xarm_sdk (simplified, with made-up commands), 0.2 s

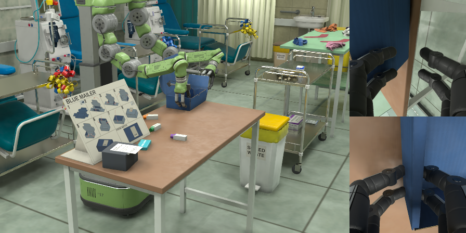R 560 -155 32, 2 19 -98, 0 98 19, 3, tips 18 -8 143, 18 11 141, -18 10 142, -18 -9 143. L 564 163 73, -2 -77 -64, 1 64 -77, 32, tips 18 24 147, 18 -24 147, -18 -24 147, -18 25 147. Base. Camera 1568 -2400 794, -41 86 -32, 90 43 0
right.set_servo_cartesian([559.9, -154.6, 31.7, 169.3, 0.8, 179.6])
right.set_gripper_position(21)
right.move_thumb(18.0, -8.4, 142.5)
right.move_index(18.4, 10.7, 141.4)
right.move_middle(-18.4, 10.3, 141.8)
right.move_ring(-18.4, -8.8, 142.5)
left.set_servo_cartesian([564.5, 163.4, 73.2, -129.5, -0.1, 178.6])
left.set_gripper_position(215)
left.move_thumb(18.3, 24.1, 146.9)
left.move_index(18.4, -23.8, 147.0)
left.move_middle(-18.4, -23.9, 146.7)
left.move_ring(-18.4, 24.5, 146.7)
base.move(0.0, 0.0, 0.0)

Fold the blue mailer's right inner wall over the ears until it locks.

right.set_servo_cartesian([556.5, -153.4, 18.3, 169.1, 0.1, 179.5])
right.set_gripper_position(2)
right.move_thumb(18.0, 13.7, 129.9)
right.move_index(18.4, -18.2, 124.8)
right.move_middle(-18.4, -19.9, 123.5)
right.move_ring(-18.4, 25.2, 119.9)
left.set_servo_cartesian([564.7, 121.7, 76.2, -128.4, -0.1, 178.6])
left.set_gripper_position(218)
left.move_thumb(18.3, 24.2, 146.9)
left.move_index(18.4, -23.7, 147.1)
left.move_middle(-18.4, -24.7, 146.8)
left.move_ring(-18.4, 24.8, 146.8)
base.move(0.0, -0.1, 0.0)
